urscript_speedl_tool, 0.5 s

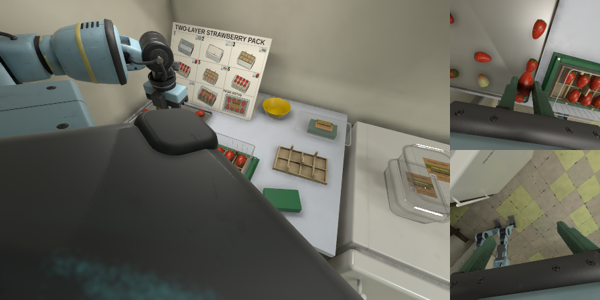R 426 327 -224, 0 100 0, 60 0 -80, 110. L -167 402 473, -2 100 3, 91 3 -42, 26. Base. Head 53 50. Camera 527, 0 76 65, 100 0 0

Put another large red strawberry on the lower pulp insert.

speedl(in_tool([0.000, 0.000, 0.000, 0.00, 0.00, 0.00]), a=5) # right
rq_move(0) # right
speedl(in_tool([-0.084, 0.198, 0.011, 0.03, 0.00, 0.02]), a=5) # left
rq_move(199) # left
set_base([0.000, 0.000, 0.000])
set_head([0.00, 0.00])
